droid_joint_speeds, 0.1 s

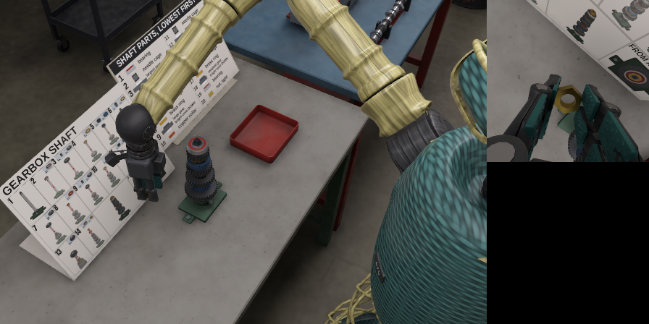R joints 133 49 36 112 110 64 59, 686 -313 144, 1 0 -100, -24 -97 0, 29. Torso joints 581. Base. Camera 526 509 1223, -6 -63 -77, -100 9 0

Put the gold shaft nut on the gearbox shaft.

[0.07, 0.16, 0.21, 0.02, 0.04, 0.25, -1.54, 0.88, 0.000, 0.000, 0.000, 0.00]
